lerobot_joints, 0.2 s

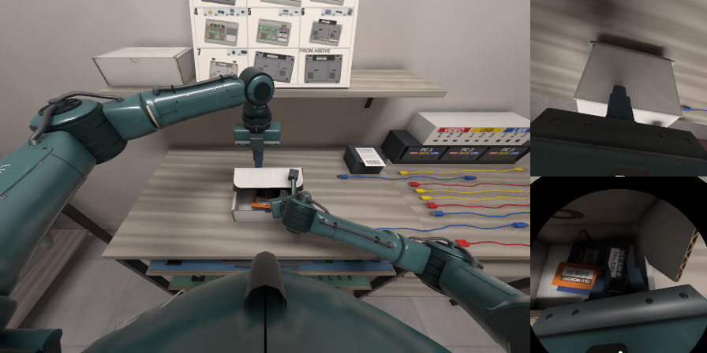R joints 38 27 -69 116 0 -87 59, 475 -71 850, 74 0 -67, 15 -98 16, 29. L joints 91 14 -86 79 91 -94 65, 497 19 982, -1 0 -100, -1 -100 0, 0. Torso joints 386. Base. Head 0 45. Camera 111 0 1316, 71 0 -71, 0 -100 0
{"right_j1.pos": 38.1, "right_j2.pos": 27.2, "right_j3.pos": -69.1, "right_j4.pos": 116.0, "right_j5.pos": 0.0, "right_j6.pos": -87.2, "right_j7.pos": 58.8, "right_grip.pos": 27, "left_j1.pos": 91.1, "left_j2.pos": 13.8, "left_j3.pos": -86.1, "left_j4.pos": 79.2, "left_j5.pos": 90.5, "left_j6.pos": -94.4, "left_j7.pos": 65.1, "left_grip.pos": 0, "t1.pos": 385.9, "forward.pos": 0.0, "left.pos": 0.0, "turn_left.pos": 0.0, "pan.pos": 0.1, "tilt.pos": 45.0}

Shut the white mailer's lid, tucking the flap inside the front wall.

{"right_j1.pos": 38.4, "right_j2.pos": 26.7, "right_j3.pos": -68.6, "right_j4.pos": 120.6, "right_j5.pos": 0.3, "right_j6.pos": -92.4, "right_j7.pos": 58.3, "right_grip.pos": 27, "left_j1.pos": 91.1, "left_j2.pos": 13.7, "left_j3.pos": -86.1, "left_j4.pos": 79.2, "left_j5.pos": 90.5, "left_j6.pos": -94.4, "left_j7.pos": 65.1, "left_grip.pos": 0, "t1.pos": 386.0, "forward.pos": 0.0, "left.pos": 0.0, "turn_left.pos": 0.0, "pan.pos": 0.2, "tilt.pos": 44.9}
